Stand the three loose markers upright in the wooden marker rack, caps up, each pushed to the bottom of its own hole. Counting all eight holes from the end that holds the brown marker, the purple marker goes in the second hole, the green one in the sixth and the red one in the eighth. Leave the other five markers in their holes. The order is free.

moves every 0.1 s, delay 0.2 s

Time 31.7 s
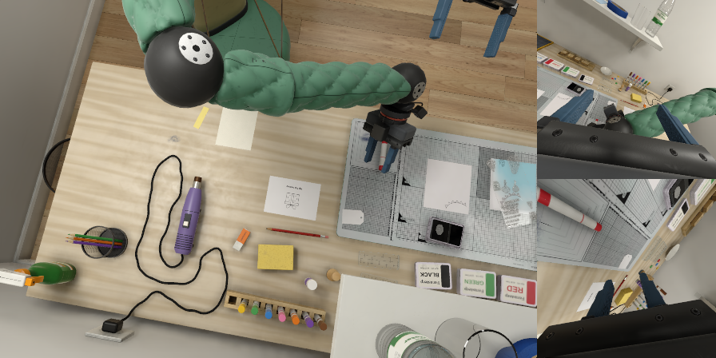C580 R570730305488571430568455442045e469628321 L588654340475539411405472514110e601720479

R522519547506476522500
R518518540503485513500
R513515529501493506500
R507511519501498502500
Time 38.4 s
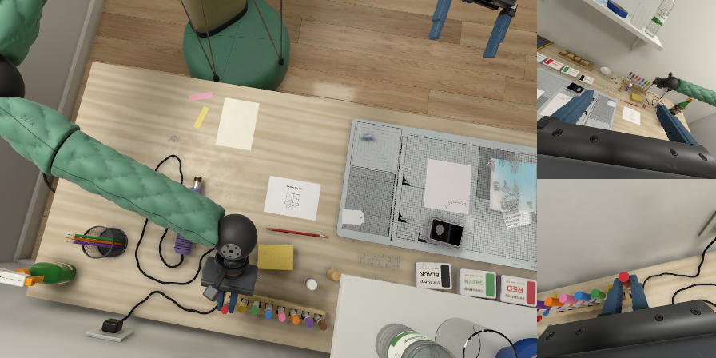C580 R477719217486569429402500519015e380642319 L588654340475539411405472514110e601719480

hold
hold
hold
hold
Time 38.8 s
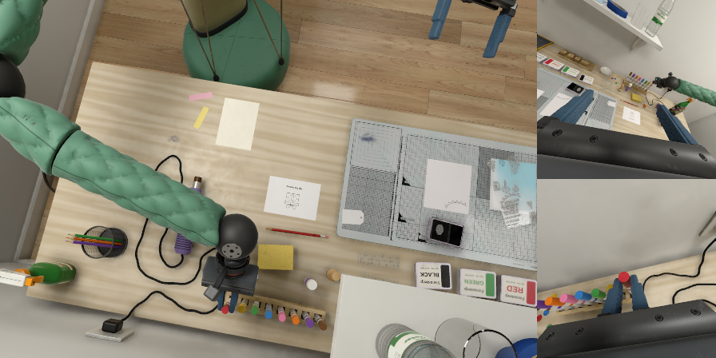C580 R477719217486569429402500519015e381642319 L588654340475539411405472514110e601719480

hold
R500498502
R501497503
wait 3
R501498502499500500500
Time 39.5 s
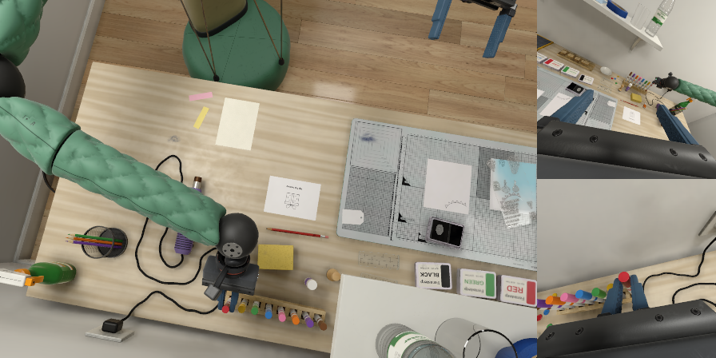C580 R477719217486569429402500519015e381642319 L588654340475539411405472514110e601719480

R502499502
R502501502
R501502502
R500503502
R500504501
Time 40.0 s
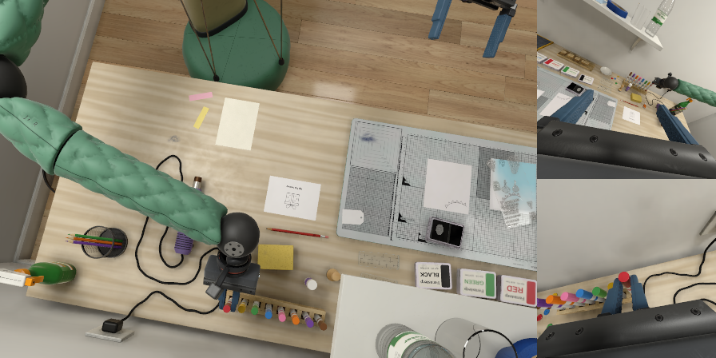C580 R478720218486568428402500519015e381643319 L588654340475539411405472514110e601719480

R500504501
R500503501
R500503502
R500504502
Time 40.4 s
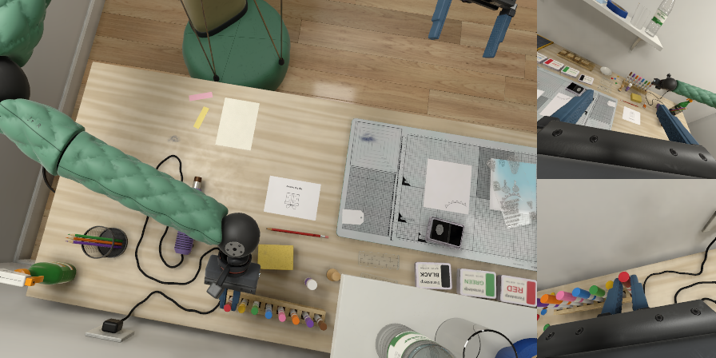C580 R478722218486568428402500519015e382644319 L588654340475539411405472514110e601719480

R500504501
R500503501
R500504502
R500504502
